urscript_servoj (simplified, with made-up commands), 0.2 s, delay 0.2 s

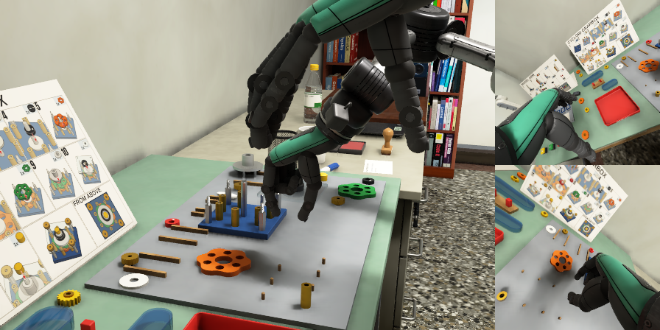R joints 127 37 -106 122 -116 83 -82, 511 -67 101, 1 -1 -100, 98 -19 1, 15, tips 15 26 125, 15 68 126, 6 43 73, -10 41 65, -22 39 58. L joints 116 82 -53 126 93 -100 43, 423 292 307, 0 0 -100, -100 0 0, 96, tips 15 12 123, 21 -106 124, 4 -106 125, -13 -107 122, -28 -104 102. Torso joints 130. Base. Camera 401 732 408, 21 -94 -28, -98 -22 1
right: servoj([2.2114, 0.6506, -1.8470, 2.1333, -2.0227, 1.4482, -1.4245])
right: rq_move(216)
right: set_thumb([0.015, 0.026, 0.125])
right: set_index([0.015, 0.068, 0.126])
right: set_middle([0.006, 0.043, 0.073])
right: set_ring([-0.010, 0.041, 0.065])
right: set_little([-0.022, 0.039, 0.058])
left: servoj([2.0329, 1.4308, -0.9315, 2.2031, 1.6212, -1.7482, 0.7561])
left: rq_move(0)
left: set_thumb([0.015, 0.012, 0.123])
left: set_index([0.021, -0.106, 0.124])
left: set_middle([0.004, -0.106, 0.125])
left: set_ring([-0.013, -0.107, 0.122])
left: set_little([-0.028, -0.104, 0.102])
set_torso([0.130])
set_base([0.000, 0.000, 0.0000])

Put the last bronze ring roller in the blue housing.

right: servoj([2.1518, 0.3598, -1.7978, 2.0527, -2.0088, 1.5302, -1.2370])
right: rq_move(215)
right: set_middle([0.006, 0.043, 0.074])
right: set_ring([-0.010, 0.040, 0.065])
right: set_little([-0.022, 0.039, 0.059])
set_base([0.000, 0.000, -0.0001])
